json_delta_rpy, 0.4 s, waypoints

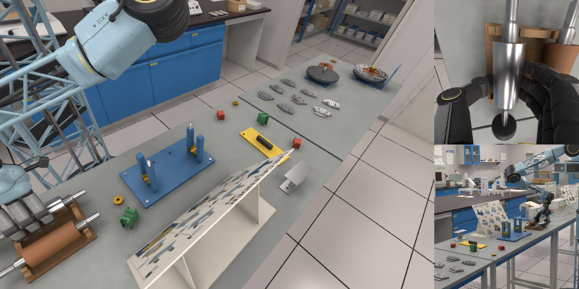R 222 -407 42, 19 -12 -97, 81 -54 23, 42, tips 0 -33 175, 30 32 178, 0 32 178, -30 32 178. Camera 700 -562 626, -8 70 -71, 97 20 9

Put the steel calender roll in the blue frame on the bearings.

{"arm": {"position": {"x": 1.4, "y": 1.9, "z": 19.6}, "grip": 0.18, "thumb": {"thumb_x": 0.0, "thumb_y": 24.5, "thumb_z": -7.9}, "index": {"index_x": 0.0, "index_y": -14.6, "index_z": -3.2}, "middle": {"middle_x": 0.0, "middle_y": -13.6, "middle_z": -3.1}, "ring": {"ring_x": 0.0, "ring_y": -13.6, "ring_z": -3.1}}}
